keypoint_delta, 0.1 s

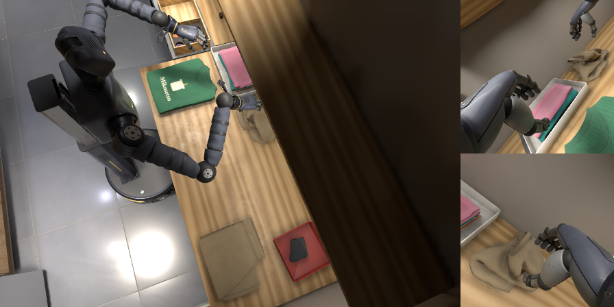R 176 1186 639, 19 98 8, 91 -21 37, 62, tips 15 9 124, 21 86 125, 4 86 125, -13 86 122, -28 88 109. L -76 1143 935, 46 88 -10, -86 47 19, 52, tips 15 -13 124, 21 -80 125, 4 -80 125, -12 -80 122, -27 -83 110. Base. Camera 2136, 7 95 32, 100 -7 0

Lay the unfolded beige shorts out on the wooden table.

R500512500500502501513494506t500495500i500504500m500504500r500505500l500504499 L500500500496502501504498500t500500500i500500500m500500500r500501500l500500500 B500500500
